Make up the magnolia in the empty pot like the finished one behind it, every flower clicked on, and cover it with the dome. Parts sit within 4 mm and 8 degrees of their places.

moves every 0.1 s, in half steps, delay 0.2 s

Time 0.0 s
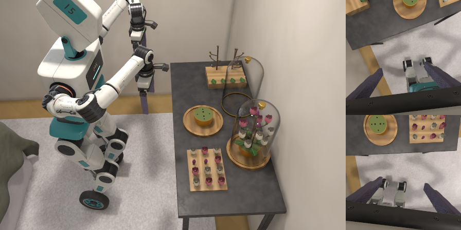C549 R470751489500600500484500401128e426696430 L458745564500600500485500401128e441694636

hold
R500494500 L500494500
R500480500e500482500 L500480500e500482500
R500464500e500464500 L500464500e500464500
R500456500e500456500 L500456500e500456500
R500456500e500458500 L500456500e500458500
R500464500e500460500 L500464500e500460500
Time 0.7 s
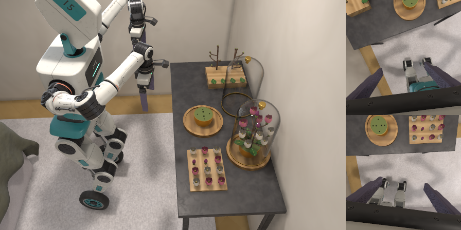C549 R470745489500600500484500401128e426692430 L458739564500600500485500401128e441690635

R500478500e501472498 L500480500e502472501
R500494500 L500494500
hold
hold
hold
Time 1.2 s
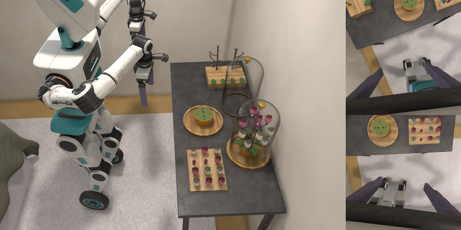C549 R470739489500600500484500401128e426683430 L458733564500600500485500401128e441682636

hold
R496496492502500497500
R489492482504500495500
R481486466509502492500
R473480452512502487500
R464474435516502482500
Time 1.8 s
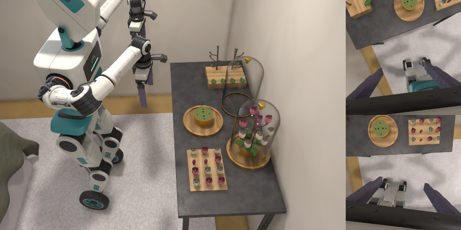C549 R469738487502600501484502401128e424684427 L458733564500600500485500401128e441682636

R458468423518504479500
R454466418521504478500e384546418
R456466419520502480500
R462472431516502482500
R469478444514502485500
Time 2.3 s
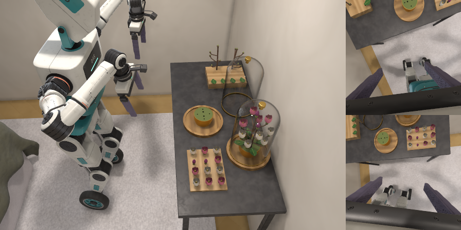C549 R460730469520596517484521404128e400693405 L458733564500600500485500401128e441682636

R479484462509502492500
R488490476505502496500
R494494488
R498498496500500500500
hold
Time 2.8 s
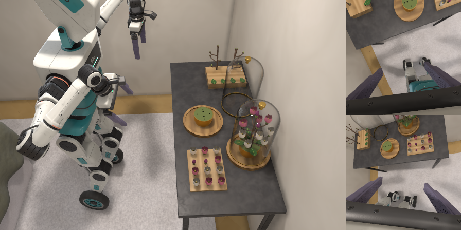C549 R452725455532590528485534407128e381704397 L458733564500600500485500401128e441682636

hold
B502500503
B508500511
R502500501 B516500524
B524501536
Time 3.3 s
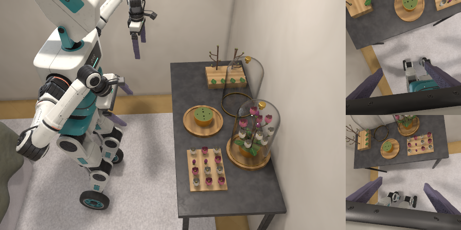C549 R453725455532590528486534407128e382705396 L458733564500600500485500401128e441682636

R505502504 L503502502 B532502547
B538502557
R503500502 B543502565
B547503570
R502500501 B549503573
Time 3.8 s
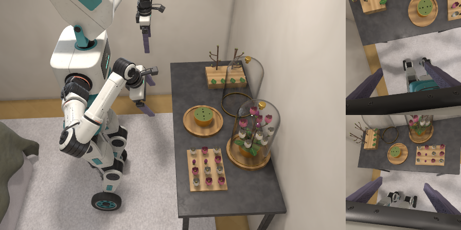C549 R481725470527590534502534406128e416704399 L468733578500600500502500400128e439682644

L500500503 B550504575
B550504575
B548503573
B544503568
B540503561
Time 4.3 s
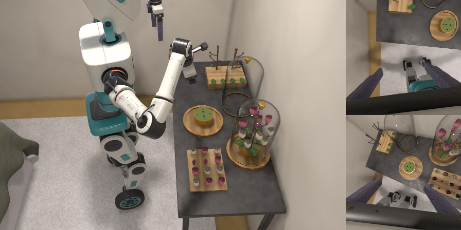C549 R522725504516590540528534410128e479704417 L478733604500600500530500405128e433682659

B535502552
B528501542
R500500497501500498500 L500500497 B520500531
R498498496 B512500519
R496498495
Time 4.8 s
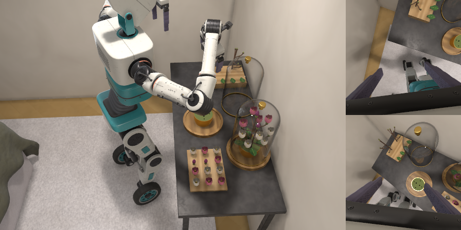C549 R545725535507591542546534418128e523704443 L482733624500600500549500413128e425682669

L500498497 B500500494
B500500483
B500500473
B500500464
R500500497 B500500455
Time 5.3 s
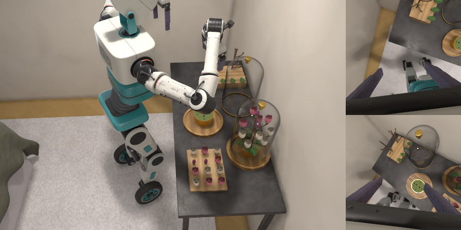C549 R546725534509590542545534418128e527705445 L484733623500600500548500412128e426682670

L501500498 B501500447
B501500439
B500500433
B500500428
B500500425
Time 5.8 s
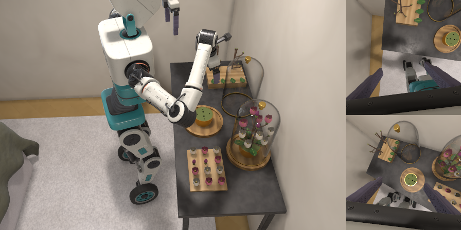C549 R541725511517590540528534410128e507705429 L499733612500600500530500405128e449682669

B500500423
B500500422
B500500422
R498500499 B500500424
B500500427
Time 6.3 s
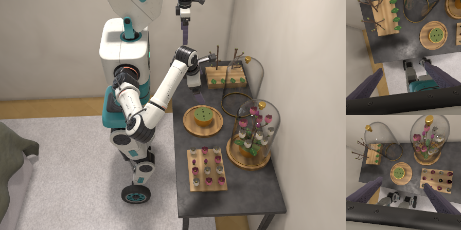C549 R527725481528590533501534406128e470705413 L515733590500600500501500400128e484682659

B500500432
B500500438
R502500501 B500500446
B500500454
B500500463
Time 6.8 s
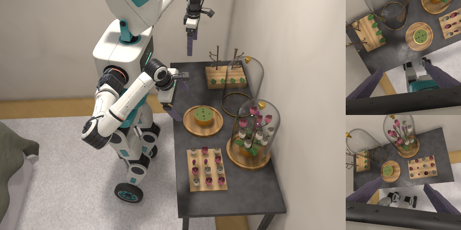C549 R507725459535590525476534409128e433705408 L524733567500600500475500403128e513682641

B500500472
R502500501 B500500482
B500500492
L500500503
R502500501
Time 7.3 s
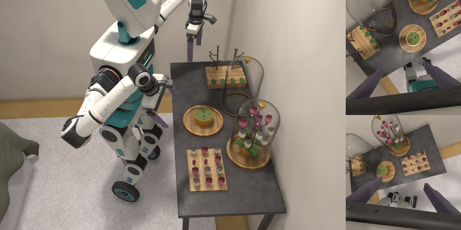C549 R497725451538590521466534412128e415705409 L526733557500600500464500407128e525682630

hold
R500500500
hold
hold
R506500509500498500500 L508504509500498500496
R511500518500494500500 L518510519500498500486
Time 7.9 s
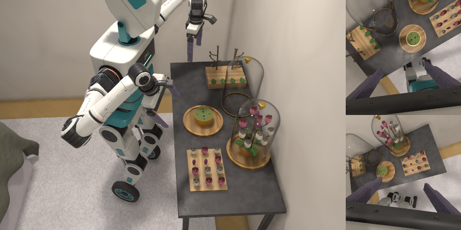C549 R497725452538590521466534412128e415705409 L526733557500600500464500407128e525682630

R522500534500488500500 L532518534500496500500
R531500546500482500500 L544524548500492500470
R531502551500480500500 L557536563500488500500
R530502550500482500500 L569546572500488500482
R524500538500488500500 L571556576500488500500e482552554
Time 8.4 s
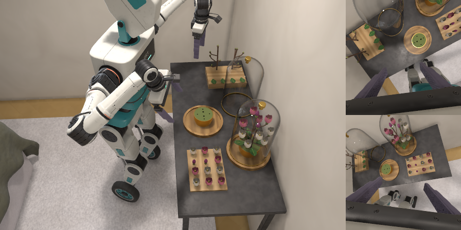C549 R502725460535590525476534409128e421702410 L534737566500600500469500405098e524687637

R515500524500492500500 L569562575501486498483e478546549
R507500510 L567566571501486498500e479544542
L567568571501486498484
R500500500 L569570572501488498500
L567572571501488498484
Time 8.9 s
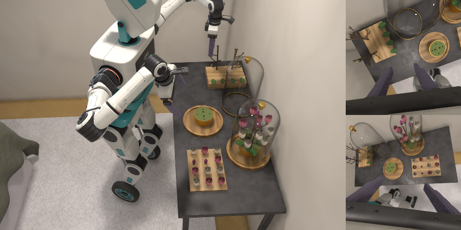C549 R507725467533590527484534407128e430698411 L553754586499600500481499402054e519701651

L565574569501486498500
L563576565501486498484
L562580564500486497500
L560584560500486497483e502514501
L555590554501486498500
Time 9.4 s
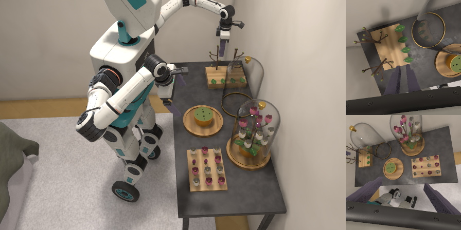C549 R507725467533590527484534407128e429698411 L570775605499600500494500400017e516711656

L548596546501488498500
L534606531
L521608516500498497500
L509596504
L504578498e512514487
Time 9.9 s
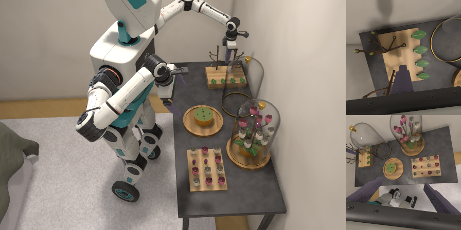C549 R507725467533590527484534407128e429698411 L582802618499600500503500400000e518716655

L501554496e511508488
L500534497
L500516500
L501504498
hold
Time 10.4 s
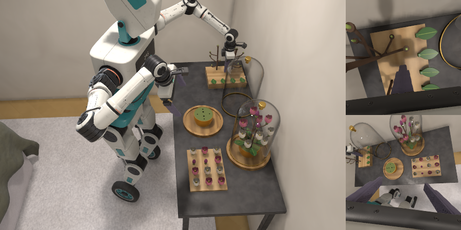C549 R507725467533590527484534407128e429698411 L582818619499600500503500400000e522721651

hold
L500500500
L500504500
L500510500
L500512500
L500510500
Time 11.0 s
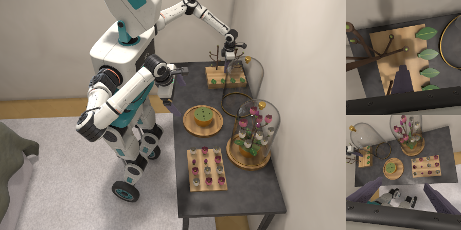C549 R507725467533590527484534407128e429698411 L582819619500600500503500400000e522721651

L500510500
L500512500
L500512500
L500510500
L500510500
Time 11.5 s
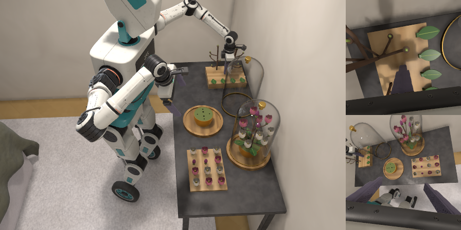C549 R507725467533590527484534407128e429698411 L582822618500600500503500400000e523722651

L500512500
L500512500
L500500500
hold
hold
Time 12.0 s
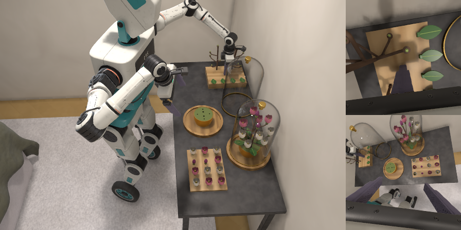C549 R506725467533590527484534407128e429698411 L582824619500600500504500400000e523723650

hold
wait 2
L500502500
L502508501
L502512501
L502514501500498500500
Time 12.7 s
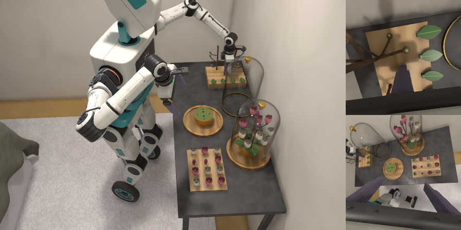C549 R507725467533590527484534407128e429698411 L582824618500600500503500400000e523723650

L499514502
L498516503500500500500
L494516508
L489516512
L482516517
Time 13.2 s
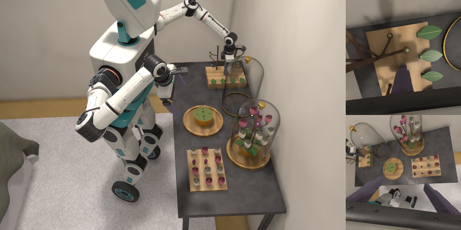C549 R506725467533590527484534407128e429698411 L582824618500600500504500400000e523723650

L478518523
L471518528
L470520530
L471520528
L472520527
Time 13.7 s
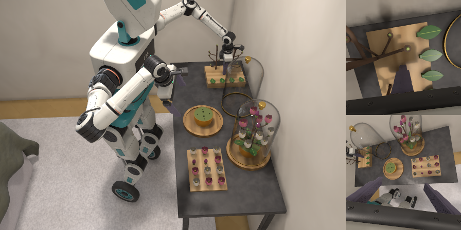C549 R506725467533590528484534407128e429698411 L580824620502600499504499400000e520723653

L475522524
L479522522
L480522520
L480522520
hold
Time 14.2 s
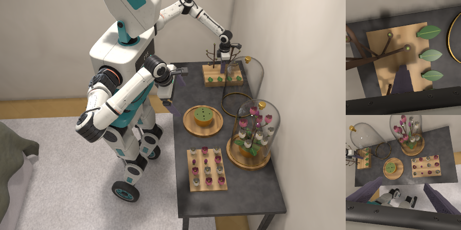C549 R506725467533590528484534407128e429698411 L578824623502600498504498400000e517723656

hold
L495500506502500501500
L490494510503500502500
L492468507
L496438502
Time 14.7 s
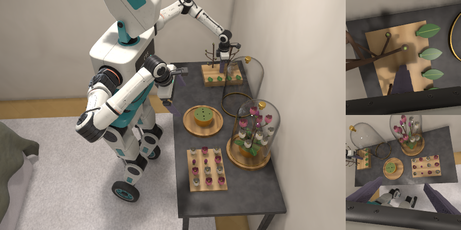C549 R507725467533590527484534407128e429698411 L576824625501600499504499400000e516723657

L501412498
L500398500
L498396499
L498408496500504503510
L496436495501520506507
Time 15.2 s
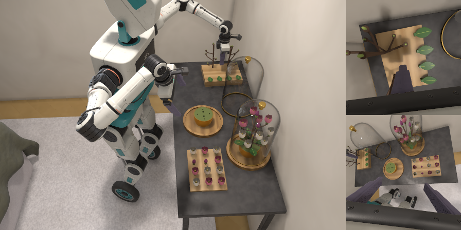C549 R507725467533590527484534407128e429698411 L575805625501600500504500400000e511720661

L496464492501536508500
L494480491501540508500
L494486491501536506500e509488492
L494490491501532506504
L494494491502528504505
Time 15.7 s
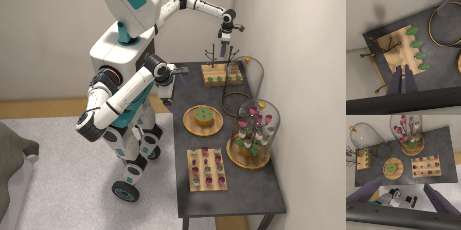C549 R507725467533590527484534407128e429698411 L574790624496600501482500402004e511718661

L494498491502526504500
L496500489502526504504
L494502488504528505500
L491504488504532505503
L491508486504538505500
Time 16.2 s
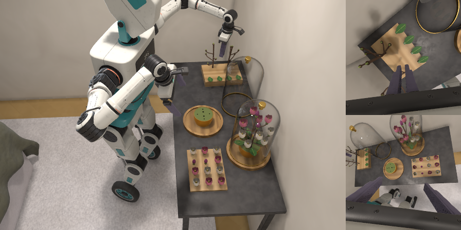C549 R507725467533590527484534407128e429698411 L573788621493600504456500410011e514716659

L492514484505544506503
L492516484506546505500
L494516485506546505503
L496520489506546505500e511492488
L496522492506548505504
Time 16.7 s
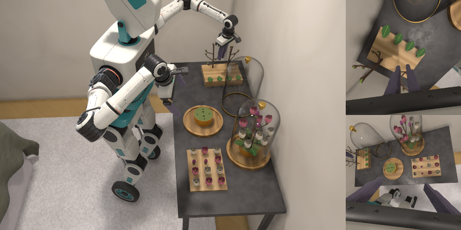C549 R507725467533590527484534407128e429698411 L570790617491599512426501433017e518716655

L498526493508554503500
L498534493509558502500
L498552493507548500500
L499568494506532499500
L500574497503516500500
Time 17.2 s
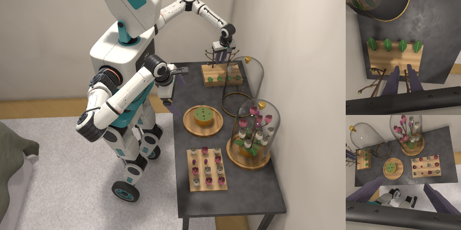C549 R507725467533590527484534407128e429698411 L569798615496597523403501477024e521716652

L501568498500506500503
L500550500
L500532500
L500514500
hold
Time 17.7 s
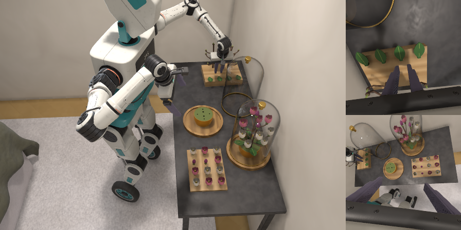C549 R507725467533590527484534407128e429698411 L569815614499597526400501493024e524721649

L500500500
hold
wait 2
L500506500500500500497
L500516500
L498526499500498503500e512502487
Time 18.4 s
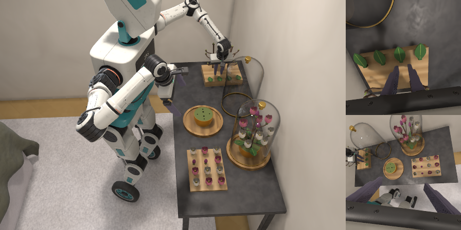C549 R507725467533590527484534407128e429698411 L569817614499597525400501493027e525721649

L500530497
L502526497500500500497
L500520500498500499500
L500512500498500499497
hold
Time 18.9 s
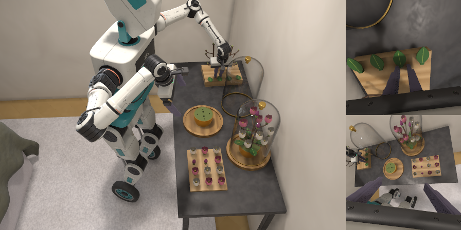C549 R506725467533590527484534407128e429698411 L569823614498597526400500492021e527723646

L502512501500500500497
hold
L499512502500500500497
hold
L499512502500500500497
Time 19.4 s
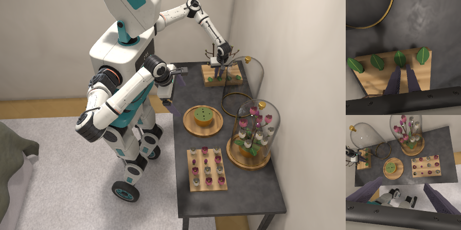C549 R506725467533590527484534407128e429698411 L569823613498597525400500492016e527723646

hold
L498512503500500500497
hold
L496512502500500500497
hold
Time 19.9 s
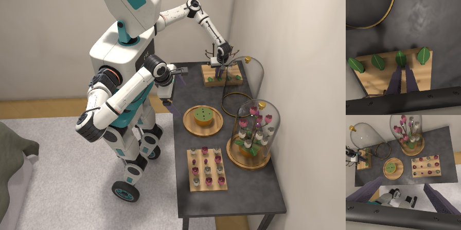C549 R506725467533590527484534407128e429698411 L570823613499597525400501492012e527723646

hold
L496512502500500503497
hold
hold
L496500502
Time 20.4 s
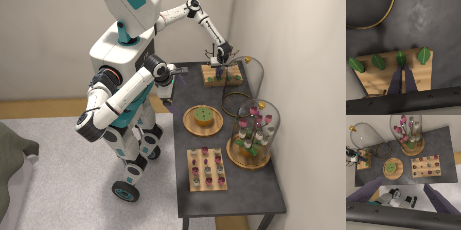C549 R506725467533590527484534407128e429698411 L570823613499597525400501492008e527723646

L496488502
L496470502
L496456502
L497446500
L497442498
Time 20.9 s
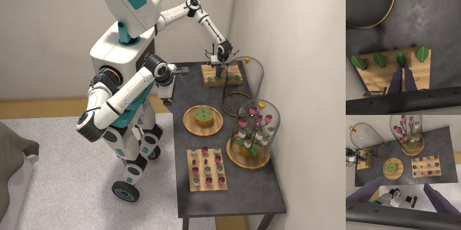C549 R507725467533590527484534407128e429698411 L570819614498597525400500492008e526722647

L490444490
L480452480
L463472462e501488498
L448488446500502500500e510486487
L434496428
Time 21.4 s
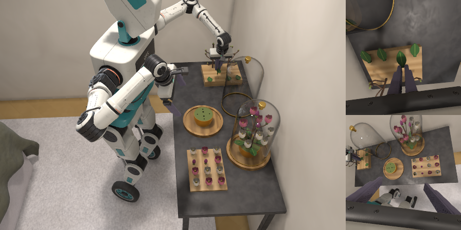C549 R507725467533590527484534407128e429698411 L566805610498597525400500492008e523718650

L428498416
L430500407
L436500402499502502500
L446498396
L454498392497502500500e547494408
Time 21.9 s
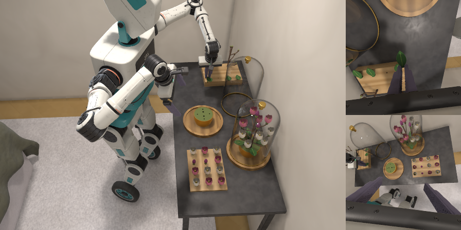C549 R507725467533590527484534407128e430699411 L548804588499597525400501493008e529716643

L458498390e542494394
L462498388e535500394
L467498387499502502500e526506392
L474498385e518504386
L490498387498502499500
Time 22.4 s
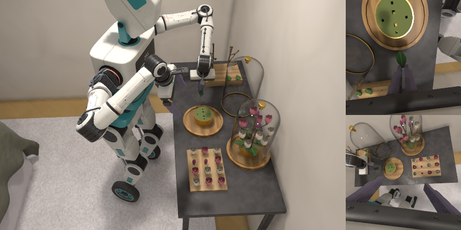C549 R507725467533590527484534407128e430698411 L536803558499597525400501495008e541716616

L506498389
L519500402497502500500
L523500420
L519506444498502499500
L514514465
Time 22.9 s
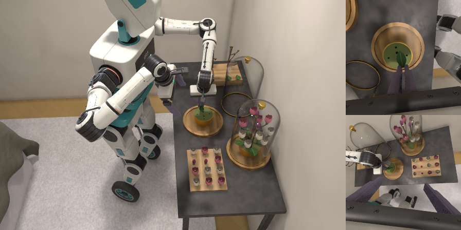C549 R507725467533590527484534407128e429698411 L536802529499597525400500496008e543718587

L509522484
L505524496
L502516501
hold
hold
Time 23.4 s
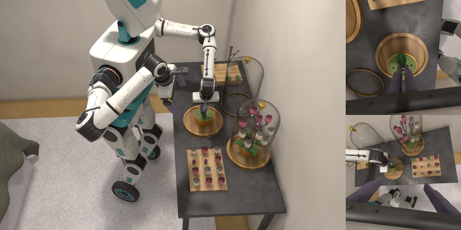C549 R507725467533590527484534407128e429698411 L539807523500597524400501497008e542721578

hold
L501502498
L503506500501498498500
L502510501
L500500500500500500500
hold
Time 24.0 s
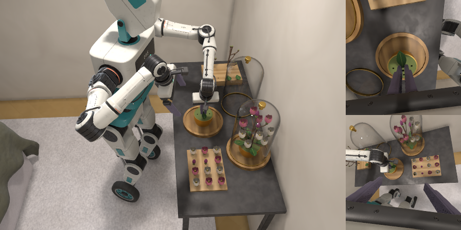C549 R506725467533590527484534407128e429698411 L539807522501597525400502496008e542722578

hold
hold
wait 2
L502492501503500500500
L503486500
L506490495499500502500
